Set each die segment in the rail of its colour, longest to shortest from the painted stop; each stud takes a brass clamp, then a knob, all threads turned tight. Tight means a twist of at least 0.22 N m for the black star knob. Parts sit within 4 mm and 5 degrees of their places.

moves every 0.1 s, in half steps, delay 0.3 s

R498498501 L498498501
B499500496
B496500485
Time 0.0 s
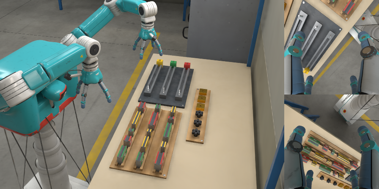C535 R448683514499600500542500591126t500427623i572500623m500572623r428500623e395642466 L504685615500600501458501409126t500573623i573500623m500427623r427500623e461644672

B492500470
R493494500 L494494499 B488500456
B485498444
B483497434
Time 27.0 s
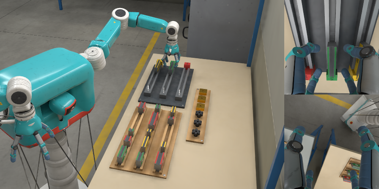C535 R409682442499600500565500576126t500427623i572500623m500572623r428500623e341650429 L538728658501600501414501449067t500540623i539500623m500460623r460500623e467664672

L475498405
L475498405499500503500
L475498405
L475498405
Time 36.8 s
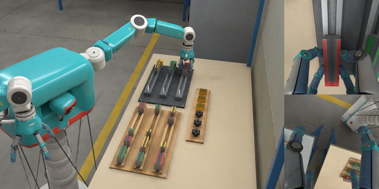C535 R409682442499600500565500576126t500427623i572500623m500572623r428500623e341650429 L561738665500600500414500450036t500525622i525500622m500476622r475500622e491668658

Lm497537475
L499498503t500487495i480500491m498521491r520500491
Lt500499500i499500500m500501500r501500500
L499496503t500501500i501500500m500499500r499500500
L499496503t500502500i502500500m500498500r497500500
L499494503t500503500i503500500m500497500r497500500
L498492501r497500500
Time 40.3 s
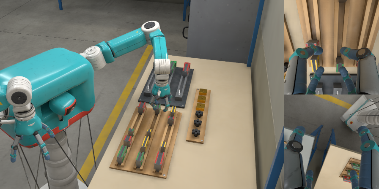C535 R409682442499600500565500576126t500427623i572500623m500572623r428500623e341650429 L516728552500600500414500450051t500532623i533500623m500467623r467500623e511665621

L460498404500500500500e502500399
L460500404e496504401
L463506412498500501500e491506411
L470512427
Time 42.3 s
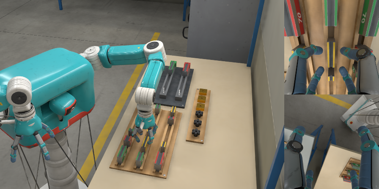C535 R409682442499600500565500576126t500427623i572500623m500572623r428500623e341650429 L499735510500600500414500450051t500532623i533500623m500467623r468500623e512670581

L498520501i496500500m500504500r504500500
L498512501t500496500i496500500m500504500
Lt500496500i496500500m500504500r504500500
L498500501i496500500m500504500r504500500
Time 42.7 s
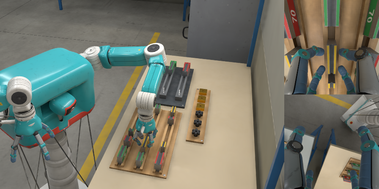C535 R409683442499600500565500576126t500427623i572500623m500572623r428500623e341650429 L500741510499600500414500450041t500527623i528500623m500472623r472500623e512674580

Lt500496500i496500500m500504500
Li496500500m500504500r504500500
Lt500496500i496500500m500504500r504500500
Li495500500m500504500r504500500
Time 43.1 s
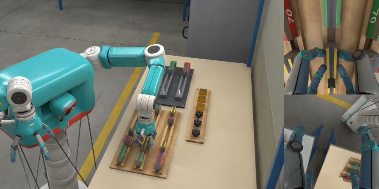C535 R409682442499600500565500576126t500427623i572500623m500572623r428500623e341650429 L500743510499600500414499450033t500523623i523500623m500477623r476500623e512674580

Lt500501500i501500500m500499500r504500500
Lt500495498i492500497m500508497r507500497
Lt500484492i477500487m500524487r522500488
Lt500475484i465500475m500535475r533500476
Lt500475483i464500472m500536472r535500473
Lt500476484i465500473m500535473r534500474
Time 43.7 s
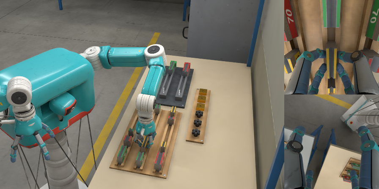C535 R409683442499600500565500576126t500427623i572500623m500572623r428500623e341650429 L500743510499600500414499450024t500519622i519500623m500481623r481500622e512674580

hold
hold
L498494501
hold
hold
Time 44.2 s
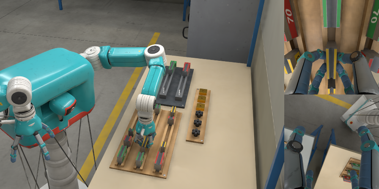C535 R409683442499600500565500576126t500427623i572500623m500572623r428500623e341650429 L500743510499600501414500450022t500517621i518500622m500482622r482500622e512674579

L498480501
L498466501
L498448501
L499432506
L502426525
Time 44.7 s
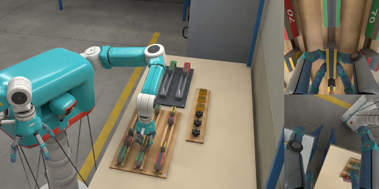C535 R409683442499600500565500576126t500427623i572500623m500572623r428500623e341650429 L500740510499600500414499449022t500517621i518500622m500482622r482500622e512673580

L504430550
L505452578e506468577
L508476594
L509490603
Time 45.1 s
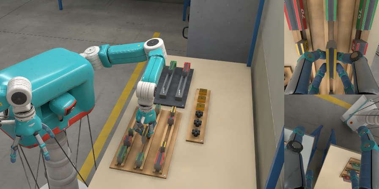C535 R409683442499600500565500576126t500427623i572500623m500572623r428500623e341650429 L500726515499600500414500449022t500517621i518500622m500482622r482500622e512666587

L509494603
L509494603
L509496603
L509496603
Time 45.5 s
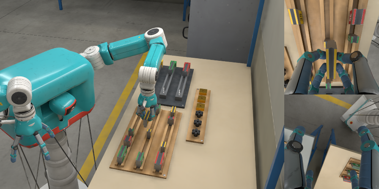C535 R409683442499600500565500576126t500427623i572500623m500572623r428500623e341650429 L503723537499600500414499449022t500517621i518500622m500482622r482500622e513663608

L508494602
L509494603502500499500
L511494602
L509496603
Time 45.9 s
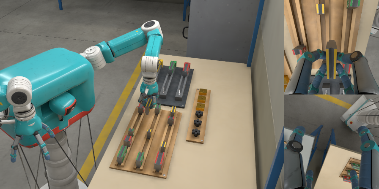C535 R409682442499600500565500576126t500427623i572500623m500572623r428500623e341650429 L505723560499600500414499449022t500517621i518500622m500482622r482500622e507663632

L509496603
L508494602
L508494602
L509494603t500477485e417508567
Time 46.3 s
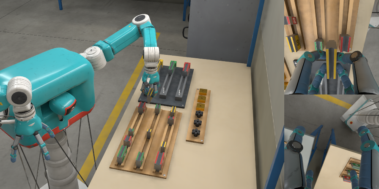C535 R409682442499600500565500576126t500427623i572500623m500572623r428500623e341650429 L507723583500600500414500449022t500517621i518500622m500482622r482500622e493664653

L509496603
L510496601
L511494602
L511494602
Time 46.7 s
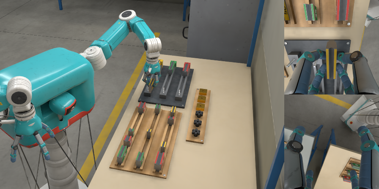C535 R409682442499600500565500576126t500427623i572500623m500572623r428500623e341650429 L509723605499600500414499450022t500517621i518500622m500482622r482500622e475665668

L509494603
L509494603
L508496602e449512513
L509500596
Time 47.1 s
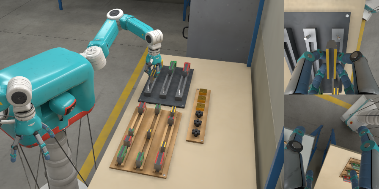C535 R409682442499600500565500576126t500427623i572500623m500572623r428500623e341650429 L512723628499600500414499449022t500517621i518500622m500482622r482500622e458666676

L508506587
L506524561
L502538529
L500536512
